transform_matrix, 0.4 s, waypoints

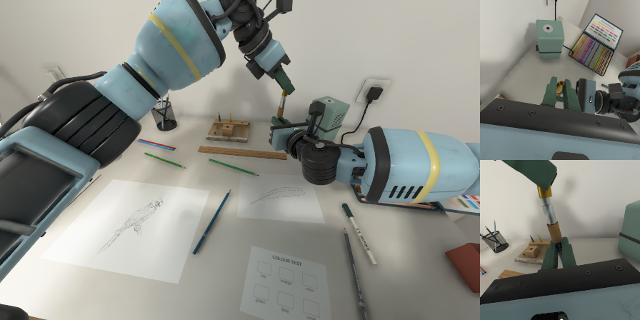R 704 -50 124, 94 34 -9, 34 -94 -1, 10. L 699 -59 224, 23 -64 -73, -94 -34 0, 14. Base. Camera 258 10 368, 73 9 -68, 12 -99 0
right matrix: 0.089 0.342 0.935 0.704 0.018 -0.939 0.342 -0.050 0.996 -0.014 -0.090 0.124; gripper: 0.010
left matrix: 0.251 -0.939 0.234 0.699 -0.688 -0.344 -0.639 -0.059 0.681 -0.001 -0.732 0.224; gripper: 0.014
base: 0.000 0.000 0.000

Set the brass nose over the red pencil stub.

right matrix: 0.086 0.342 0.936 0.704 0.017 -0.940 0.341 -0.051 0.996 -0.013 -0.086 0.126; gripper: 0.000
left matrix: 0.252 -0.939 0.234 0.698 -0.689 -0.344 -0.638 -0.057 0.679 0.000 -0.734 0.222; gripper: 0.000
